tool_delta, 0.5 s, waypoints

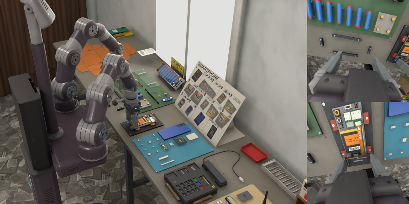R -109 1302 1683, 0 100 1, 47 1 -88, 71. L -199 1220 1923, 0 100 0, 46 0 -89, 94. Base. Camera 1354, 0 58 82, 100 0 0

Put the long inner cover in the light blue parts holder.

R583679485500500500490 L500500500500500500500
